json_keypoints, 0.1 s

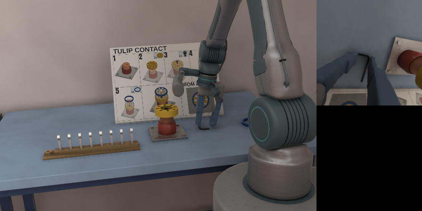R 441 86 27, 1 16 -99, 14 98 16, 33. Camera -712 408 491, 94 -14 -32, -16 -99 -4
{"arm": {"points": [439.9, 67.3, 146.0, 437.4, 60.1, 23.3, 444.7, 111.9, 31.6]}}

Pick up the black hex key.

{"arm": {"points": [439.7, 67.8, 138.8, 437.3, 60.5, 16.1, 444.7, 112.3, 24.4]}}
